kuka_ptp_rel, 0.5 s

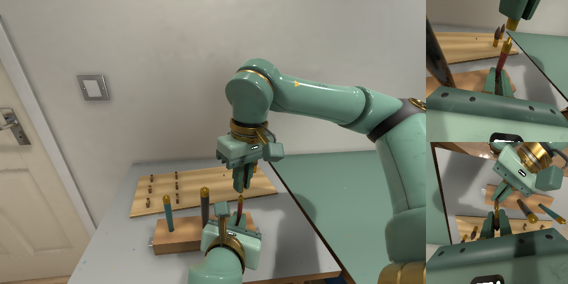R joints 135 69 -96 127 -113 125 -156, 407 -295 993, 2 0 -100, 15 99 0, 11. L joints 70 -13 -87 100 22 -72 -103, 405 -294 885, 51 -78 -36, -84 -54 0, 9. Torso joints 193. Base. Head -38 27. Camera 206 -57 1255, 70 -55 -46, -61 -79 0

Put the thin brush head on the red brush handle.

R: PTP_REL {A1 -0.62, A2 0.49, A3 -0.05, A4 0.75, A5 -0.16, A6 -0.66, A7 0.55}
R: GRIP(0.4)
L: GRIP(0.3)
